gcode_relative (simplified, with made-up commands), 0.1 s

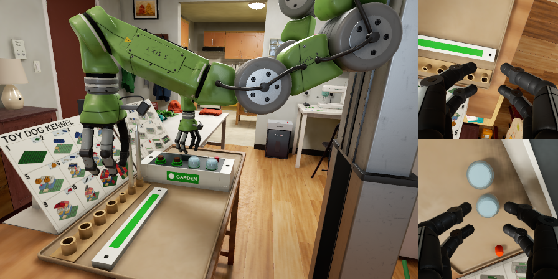R 496 -351 77, -1 1 -100, 48 88 0, 44, tips 19 -30 146, 18 30 147, -18 30 146, -18 -30 147. L 459 270 249, 0 0 -100, -22 98 0, 32, tips 19 24 147, 18 -24 147, -18 -24 147, -18 24 147. Base. Camera 146 677 453, 23 -93 -29, -97 -25 3

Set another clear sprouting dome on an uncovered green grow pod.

T1 G91 G1 X0.5 Y-0.1 Z-1.3 A0.0 B0.0 C-0.2 S43.8
